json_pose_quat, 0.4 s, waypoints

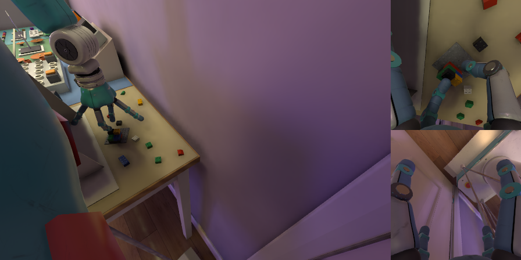R 122 -221 670, -1 0 -100, 0 100 0, 126, tips 0 -73 123, 72 0 123, 0 72 123, -72 0 123. L 198 501 850, -4 -5 -100, 58 81 -7, 26, tips 0 20 123, 96 0 109, 0 -19 123, -91 0 113. Base. Head 47 45. Camera 131 60 1188, 48 52 -71, 73 -68 0
{"right": {"position": [0.122, -0.221, 0.670], "rotation": [0.005, 0.001, -1.000, 0.000], "gripper": 0.126, "thumb": [0.000, -0.073, 0.123], "index": [0.072, 0.000, 0.123], "middle": [0.000, 0.072, 0.123], "ring": [-0.072, 0.000, 0.123]}, "left": {"position": [0.198, 0.501, 0.850], "rotation": [0.011, -0.306, -0.952, 0.031], "gripper": 0.026, "thumb": [0.000, 0.020, 0.123], "index": [0.096, 0.000, 0.109], "middle": [0.000, -0.019, 0.123], "ring": [-0.091, 0.000, 0.113]}, "base": [0.000, 0.000, 0.000], "head": [0.820, 0.784]}

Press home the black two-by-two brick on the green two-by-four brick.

{"right": {"position": [0.122, -0.222, 0.671]}, "left": {"position": [0.196, 0.501, 0.835], "rotation": [0.011, -0.306, -0.951, 0.033], "ring": [-0.096, 0.000, 0.108]}, "head": [0.818, 0.784]}
